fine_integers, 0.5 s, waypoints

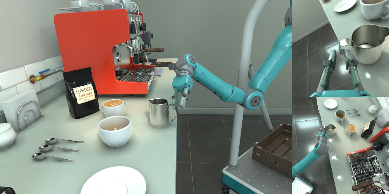R 989 -132 76, 72 51 -48, 41 -86 -30, 20. Camera 1482 363 373, -54 -77 -35, -81 59 -6
98860,-13175,7610,-23338,-3151,-12393,2022

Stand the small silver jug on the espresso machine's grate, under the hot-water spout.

100924,-11615,6137,-23379,-3221,-12443,2022
